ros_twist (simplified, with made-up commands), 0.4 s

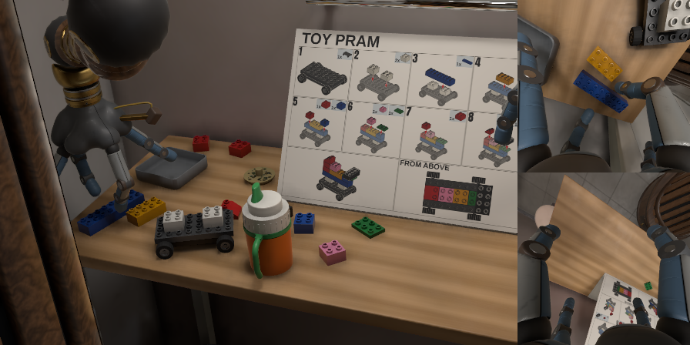R 603 -336 220, 0 0 -100, 0 100 0, 195, tips 0 -110 179, 109 0 179, 0 109 179, -109 0 179. L 406 401 48, 0 0 -100, -17 -99 0, 63, tips 0 41 179, 143 0 160, 0 -41 179, -146 0 158. Base. Camera -314 -594 716, 66 58 -48, 62 -78 -10

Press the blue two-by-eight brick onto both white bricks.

right_twist: {linear: {x: 0.000, y: 0.000, z: 0.000}, angular: {x: 0.00, y: 0.00, z: 0.00}}
right_gripper: {position: 0.195}
right_thumb: {thumb_x: 0.000, thumb_y: 0.000, thumb_z: 0.000}
right_index: {index_x: 0.000, index_y: 0.000, index_z: 0.000}
right_middle: {middle_x: 0.000, middle_y: 0.000, middle_z: 0.000}
right_ring: {ring_x: 0.000, ring_y: 0.000, ring_z: 0.000}
left_twist: {linear: {x: 0.000, y: -0.002, z: -0.052}, angular: {x: 0.00, y: 0.00, z: 0.00}}
left_gripper: {position: 0.040}
left_thumb: {thumb_x: 0.000, thumb_y: -0.034, thumb_z: 0.000}
left_index: {index_x: 0.000, index_y: 0.000, index_z: 0.000}
left_middle: {middle_x: 0.000, middle_y: 0.034, middle_z: 0.000}
left_ring: {ring_x: 0.000, ring_y: 0.000, ring_z: 0.000}
cmd_vel: {linear: {x: 0.000, y: 0.000}, angular: {z: 0.000}}
